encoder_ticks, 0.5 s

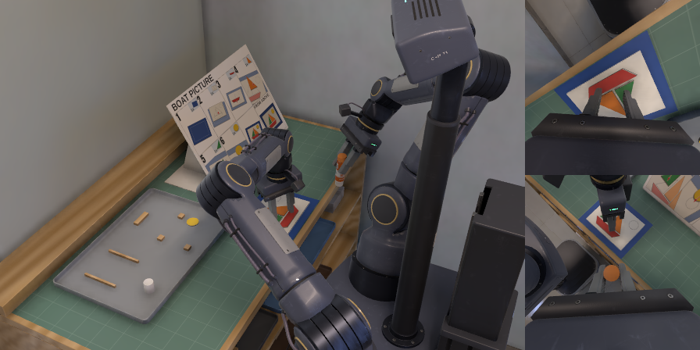R joints 19 -19 -29 127 10 57 76, 255 -353 130, 37 35 -86, 74 -67 4, 23. L joints -30 74 44 70 -52 72 46, 367 -237 23, -5 -7 -100, 58 81 -9, 39. Torso joints 448. Base. Camera -156 877 1053, 37 -71 -60, -89 -45 -1
2266,1836,1724,3491,2163,2693,2907,23,1705,2889,2543,2846,1452,2868,2576,39,448,0,0,2048

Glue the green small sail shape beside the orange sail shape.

2266,1835,1724,3491,2162,2693,2908,0,1713,2840,2547,2871,1447,2859,2565,44,448,0,0,2048
